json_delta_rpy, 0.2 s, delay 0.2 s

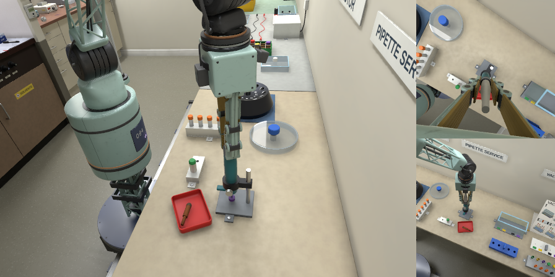R 600 -392 213, 0 0 -100, 40 -91 0, 30. Base. Camera 678 -889 622, -20 77 -61, 98 19 -8

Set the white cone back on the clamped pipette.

{"arm": {"rotation": {"roll": -0.1, "pitch": 0.0, "yaw": -17.8}, "grip": 0.00}}
